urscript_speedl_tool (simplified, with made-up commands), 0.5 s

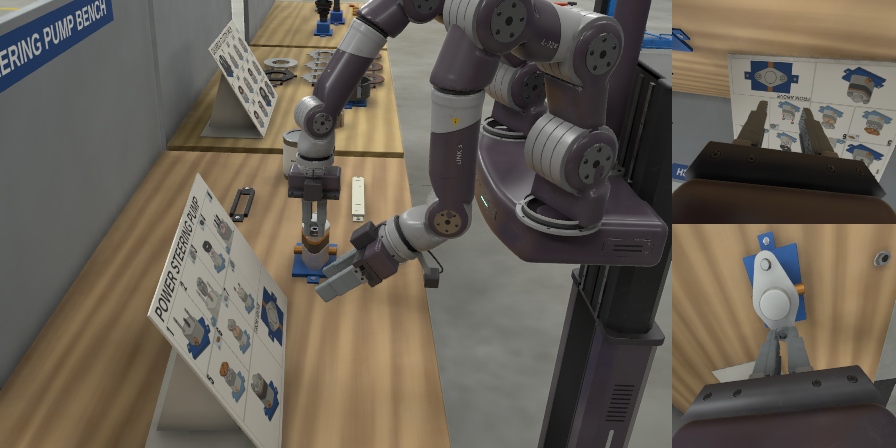R -27 625 1177, 0 100 0, 100 0 -7, 15. L 5 580 914, -75 65 15, -20 0 -98, 45. Base. Camera 729, 1 46 89, 100 -2 0

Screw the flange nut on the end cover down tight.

right: speedl(in_tool([0.003, -0.007, 0.000, 0.00, 0.00, 1.38]), a=5)
right: rq_move(255)
left: speedl(in_tool([0.000, 0.000, 0.000, 0.00, 0.00, 0.00]), a=5)
left: rq_move(132)
set_base([0.000, 0.000, 0.000])
